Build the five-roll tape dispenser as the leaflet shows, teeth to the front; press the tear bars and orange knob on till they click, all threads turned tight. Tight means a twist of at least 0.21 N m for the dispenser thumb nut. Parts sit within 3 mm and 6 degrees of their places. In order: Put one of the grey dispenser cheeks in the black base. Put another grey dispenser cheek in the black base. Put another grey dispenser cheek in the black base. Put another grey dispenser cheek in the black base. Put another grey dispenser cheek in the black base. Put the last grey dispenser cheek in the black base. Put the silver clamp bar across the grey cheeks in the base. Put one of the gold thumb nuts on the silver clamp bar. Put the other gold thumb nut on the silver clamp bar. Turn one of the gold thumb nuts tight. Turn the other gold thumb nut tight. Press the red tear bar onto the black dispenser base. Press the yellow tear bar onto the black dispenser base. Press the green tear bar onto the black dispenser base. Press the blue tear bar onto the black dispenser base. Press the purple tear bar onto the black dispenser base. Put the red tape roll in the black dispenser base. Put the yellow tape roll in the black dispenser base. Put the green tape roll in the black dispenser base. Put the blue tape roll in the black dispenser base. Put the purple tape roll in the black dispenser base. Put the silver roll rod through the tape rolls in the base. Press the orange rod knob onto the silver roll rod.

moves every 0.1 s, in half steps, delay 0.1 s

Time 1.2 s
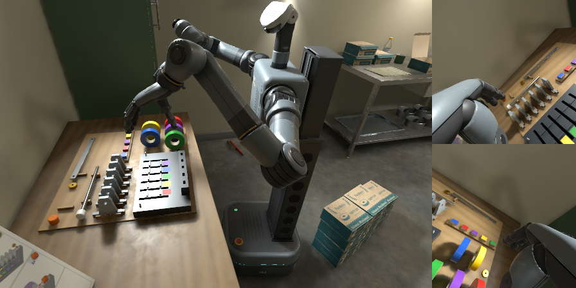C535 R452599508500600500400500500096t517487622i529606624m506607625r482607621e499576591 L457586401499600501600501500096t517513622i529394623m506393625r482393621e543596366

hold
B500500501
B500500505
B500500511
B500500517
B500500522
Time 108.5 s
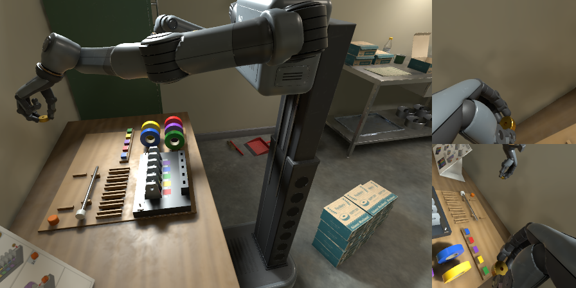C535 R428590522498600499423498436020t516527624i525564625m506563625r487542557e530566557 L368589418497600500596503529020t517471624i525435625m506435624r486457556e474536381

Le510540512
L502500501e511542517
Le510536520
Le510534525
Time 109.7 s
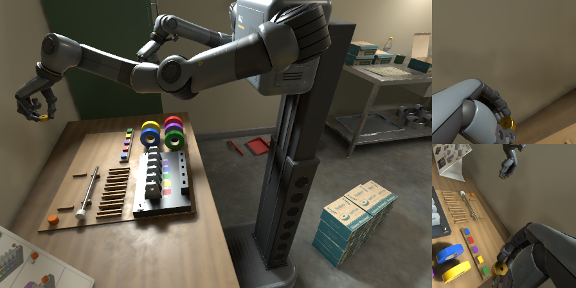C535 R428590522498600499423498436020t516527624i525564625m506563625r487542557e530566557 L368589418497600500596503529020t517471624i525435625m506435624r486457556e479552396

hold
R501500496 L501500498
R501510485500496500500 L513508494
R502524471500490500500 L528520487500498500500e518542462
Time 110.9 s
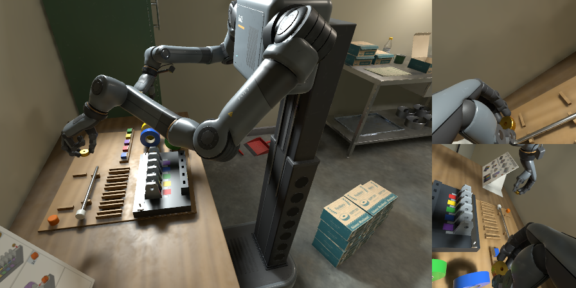C535 R428620489499600499456498410020t516527624i525564625m506563625r487542557e518573551 L401614404496600500594504533020t517471624i525435625m506435624r486457556e502579368

R502578407499466502500 L589570460500496500500
R502578407499468502500 L590570458500496500500
R502574411500468500500 L591568461501496498500
R503570420500470500500 L590568462501496498500e587514466
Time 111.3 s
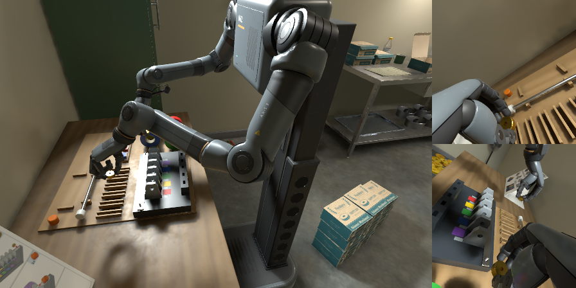C535 R428637469499600498480498402020t516527624i525564625m506563625r487542557e507580542 L420630395496600500593504536020t517471624i525435625m506435624r486457556e522588360

R502556448497480501500 L585566465e584506469
R501540475497490501500 L577564468500498500500e577502477
R501520492 L554552479e551502489
L527538491498498499500e522502497
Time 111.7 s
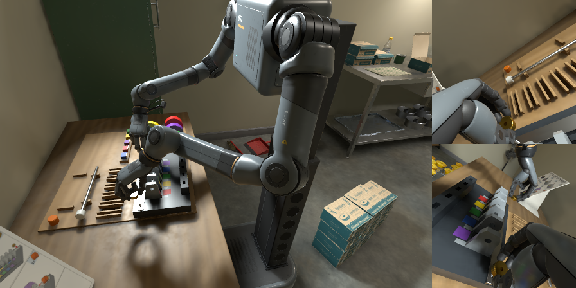C535 R428649459500600498494498400020t516527624i525564625m506563625r487542557e500584532 L438644388496600500592503538020t517471624i525435625m506435624r486457556e540590353

R499500502 L507520498
Rt502512497m500493497r500501499 L500506500
hold
hold
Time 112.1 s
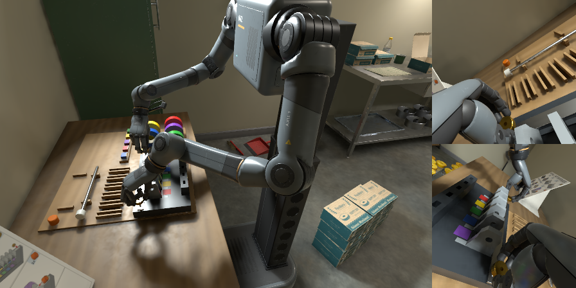C535 R428649459499600497493497400020t517527624i525564625m506562624r486543556e500584532 L440648387497600499592503538020t517471624i525435625m506435624r486457556e543591353

hold
hold
R500502500502500501500 L500502500502500501500
R496504499503500499500 L501504498506500502500
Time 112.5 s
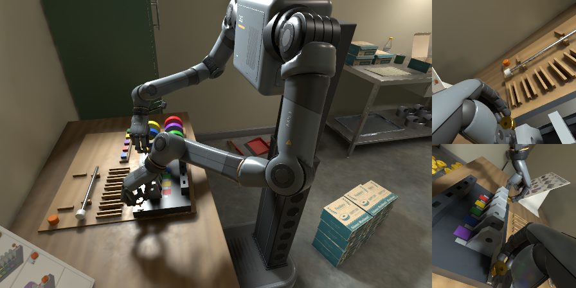C535 R428649459499600498493498400020t517526624i525564625m506562624r486543556e500584532 L440648387497600499592503538020t517471624i525435625m506435624r486457556e543591353

R497508497503500499500 L503506499505500504500
R499510497 L501508498
R500510500 L501510498
R502510501 L502510501
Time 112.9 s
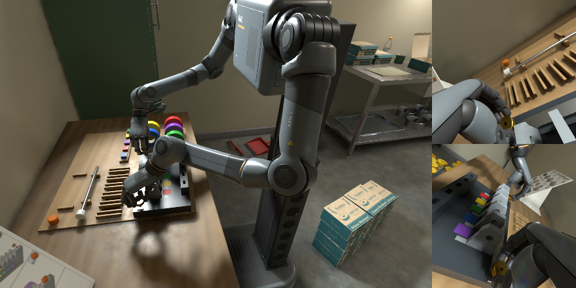C535 R428651458500600499493499400020t517526624i525564625m506562624r486543556e499585531 L440649387495600502592504538020t517471624i525435625m506435624r486457556e545591353

R500510500 L501512503
R500508500 L499510502
R500504500 L500504500
hold
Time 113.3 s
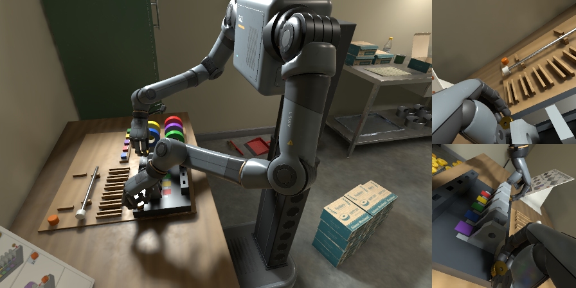C535 R428653458500600499493499400020t517526624i525564625m506562624r486543556e499585530 L440651387495600502592504539020t517471624i525435625m506435624r486457556e545591354

Rt500513497
hold
R500502500500510500500t501518495i499491497m500492496 L500500500498508499500t501482494i499510497m500508497
R502500501498528499500t501521494i499489496m500491496 L497500501497526497500t502480493i499511496m500509497
R502498501497546501500t502522494e556522497 L497500501497548497500t502479493i499512496m500510497
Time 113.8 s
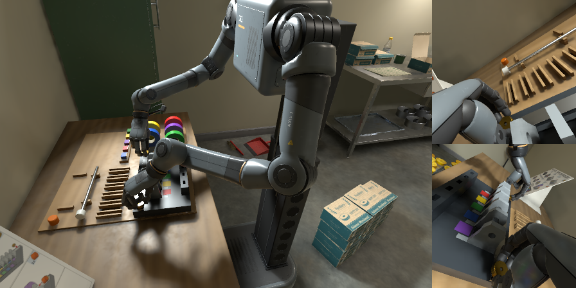C535 R428653459500600499490499400020t516526624i525564625m506562624r486543556e499585530 L440651387495600502593504536019t517471624i525435625m506435624r486457556e545591353

R503500499499562502500 L498500499498564499500
R503500499500574500500 L500500500500574500500m500509497
R501500496500578500500m500490496 L500500500500578500500i499510497e458428423
R501500496499578502500t505521494e591542418 L499500502500578500500
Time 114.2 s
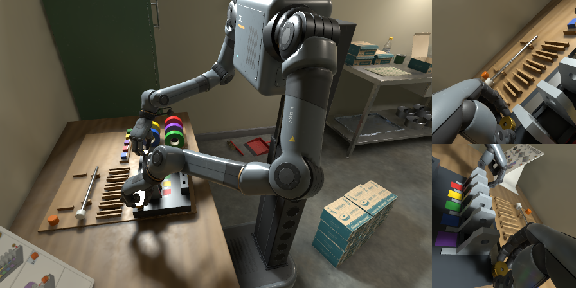C535 R428653459499600499450498414019t514527623i525563624m506562624r486543556e513591527 L440651387497600501600503493019t517471624i525436624m506436625r486457556e542582341

R501498496499578502500 L499500502502578501500
R501500496500572500500e562520418 L499500502503570499500
R501500496500556500500e532508454 L499500502503554499500
R501500496500544500500e515504476 L499500504501542498500
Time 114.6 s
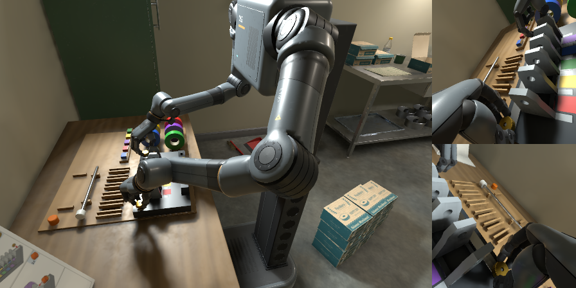C535 R429653459498600500411498454020t514527624i525563624m506562624r486543556e530598510 L440651387497600502580504440019t516471624i525436624m506436625r486457556e527563328

R501500496500540500500e508502484 L501500504501540498500
R501500496500536500500e503502486 L499500502500536500500
R501500496500530500500e502502490 L498500499500528500500e430438522
R504500495499526502500t506521494e498502493 L498500499500524500500
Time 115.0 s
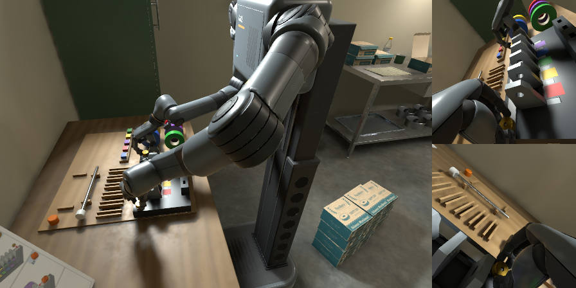C535 R429653459498600501402499482020t514527624i525563624m506562624r486543556e531598506 L440651387498600503559504419019t517471624i525436624m506436624r486457556e509545328

R504500495500524500500e495500496 L499500502498524499500
R502500494500524500500e493500495 L499500502501526498500
R502500494500520500500e493500495 L499500502501522498500
R502500494498512499500 L499500502501514498500
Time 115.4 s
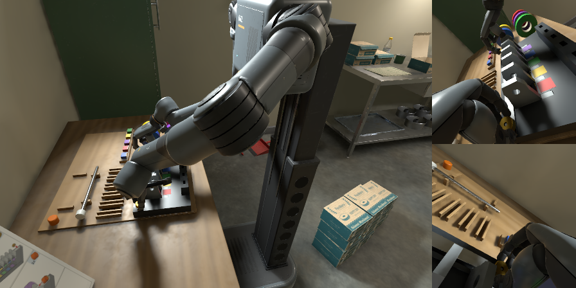C535 R429653459498600501400498501020t516527624i525564624m506562624r486543556e530599505 L440651387498600503544503410019t517471624i525436624m506436624r486457556e506545330

R502500494
hold
R502500494500500500500
hold
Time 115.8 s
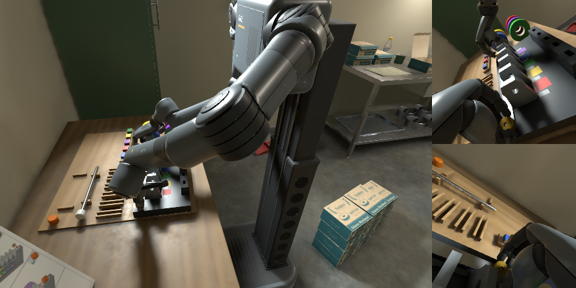C535 R429653459498600501400498506020t516527624i525564624m506563624r486543556e530599505 L440651387499600503538503408019t517471624i525436624m506436624r486457556e507547330

R501500498
hold
hold
hold
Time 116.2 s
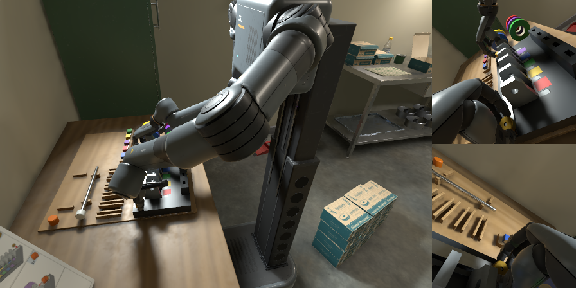C535 R429653459498600501400498506020t516527624i525564624m506562624r486543556e530599505 L440651387499600503538503408019t517471624i525436624m506436625r486457556e507547330

R500500500
hold
hold
hold
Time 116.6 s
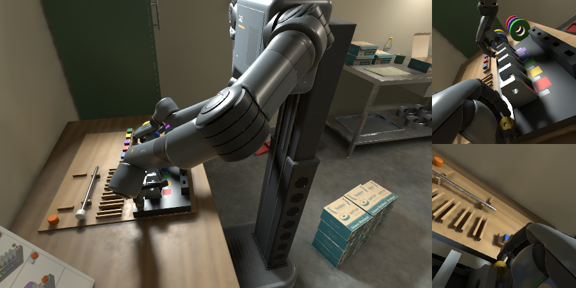C535 R429653459498600501400498506019t516527624i525564624m506562624r486543556e530599505 L440651387499600503538503408019t517471624i525436624m506436624r486457556e507547330

R500500500
hold
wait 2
Rt504520494i499489497 Lt501479493m500508497
R501500496t502510498i500495499m500495498e496500505 Lt500490498i500505499m500504499
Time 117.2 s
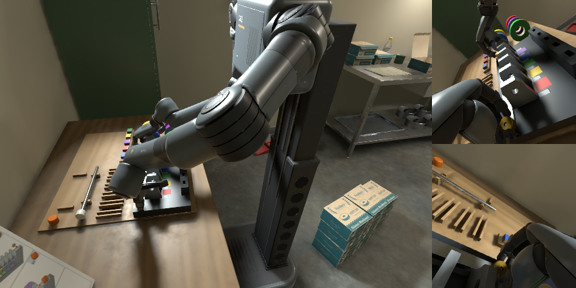C535 R429653459498600501400498506019t517527624i525564624m506562624r486543556e530599505 L440651387499600503538503408019t517471624i525436624m506436624r486457556e507547330

R503498492t499500500i500500499m500501500e492500510 L499498502t500501500i500499500m500500501
R502490494t500499500i500501500e487498519 L499488502m500499500
R503478499499500496500t500498500i500501500m500501500e486498516 L501478498496500499500t500501500i500498500m500498500
R508464501499500472500t501498500i500502500m500501499e469498504 L506468489479498493500t500500499i500497500m500497499
